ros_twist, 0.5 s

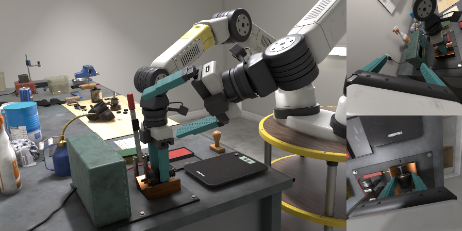R 741 -1 56, 0 0 -100, 0 100 0, 50. L 803 200 284, 59 -70 -39, -60 -6 -80, 110. Camera 1096 819 470, -43 -86 -27, -89 46 -6

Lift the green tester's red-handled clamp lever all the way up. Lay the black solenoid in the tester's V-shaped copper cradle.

right_twist: {linear: {x: 0.001, y: -0.001, z: 0.021}, angular: {x: -0.01, y: -0.01, z: 0.00}}
right_gripper: {position: 0.062}
left_twist: {linear: {x: 0.000, y: 0.000, z: 0.000}, angular: {x: 0.00, y: 0.00, z: 0.00}}
left_gripper: {position: 0.110}
